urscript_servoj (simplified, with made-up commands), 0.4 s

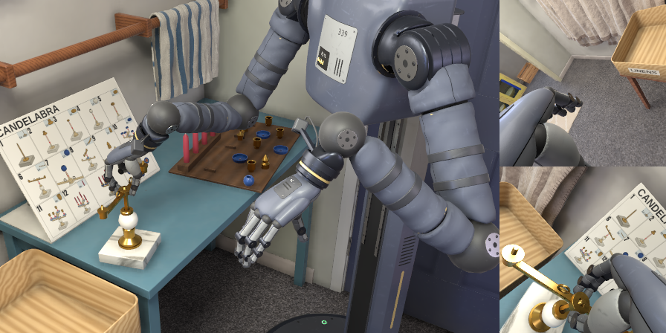R joints 21 13 -30 99 -12 -96 63, 547 -186 188, 0 0 -100, 79 -62 0, 21, tips 16 28 124, 23 64 126, 7 64 126, -10 43 56, -22 42 51. L joints -4 35 5 144 30 -98 25, 387 279 312, 0 0 -100, -100 0 0, 96, tips 15 12 123, 21 -106 124, 4 -106 125, -13 -107 122, -28 -104 102. Torso joints 847. Base. Camera 735 935 882, -36 -79 -49, -91 40 3
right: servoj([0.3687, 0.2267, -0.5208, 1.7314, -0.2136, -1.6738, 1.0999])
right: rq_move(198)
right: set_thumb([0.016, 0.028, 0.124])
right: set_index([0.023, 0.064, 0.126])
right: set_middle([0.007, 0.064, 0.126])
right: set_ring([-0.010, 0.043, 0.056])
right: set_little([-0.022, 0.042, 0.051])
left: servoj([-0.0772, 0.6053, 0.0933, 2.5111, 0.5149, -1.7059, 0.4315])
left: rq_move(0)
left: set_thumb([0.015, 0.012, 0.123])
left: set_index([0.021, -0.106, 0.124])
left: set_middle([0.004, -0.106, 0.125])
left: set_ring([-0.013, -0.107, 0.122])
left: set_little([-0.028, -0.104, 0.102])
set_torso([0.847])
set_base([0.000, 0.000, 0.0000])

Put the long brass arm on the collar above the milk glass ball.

right: servoj([0.3576, 0.2235, -0.5245, 1.7094, -0.2215, -1.6449, 1.1107])
right: rq_move(237)
right: set_thumb([0.019, 0.053, 0.115])
right: set_index([0.021, 0.049, 0.121])
right: set_middle([0.006, 0.051, 0.120])
right: set_ring([-0.011, 0.043, 0.055])
right: set_little([-0.021, 0.042, 0.051])
left: servoj([-0.0800, 0.6053, 0.0957, 2.5120, 0.5157, -1.7043, 0.4308])
